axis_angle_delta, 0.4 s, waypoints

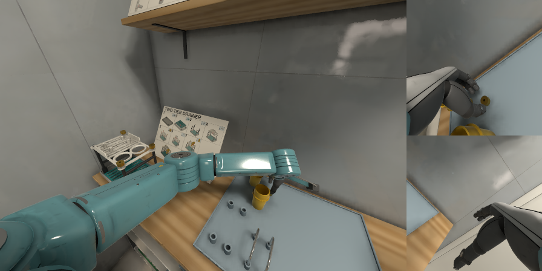R 522 -375 232, 33 -11 -94, 95 2 33, 96, tips 15 -12 123, 24 105 124, 6 106 125. L 654 27 63, 0 0 -100, -99 -15 0, 36, tips 15 -21 125, 24 -72 126, 7 -73 126. Base. Head 34 29. Camera 186 50 508, 73 48 -49, 55 -83 0

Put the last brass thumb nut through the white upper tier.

right position: 0.0 0.0 0.0; thumb: 0.0 0.0 0.0; index: -0.1 0.0 0.0
left position: 0.4 0.1 -4.1; rotation: 0.50 0.33 0.80 0.6; gripper: 3.7; thumb: 0.0 0.0 0.0; index: 0.0 -0.1 0.0; middle: 0.0 0.0 0.0
base: 0.0 0.0 0.0
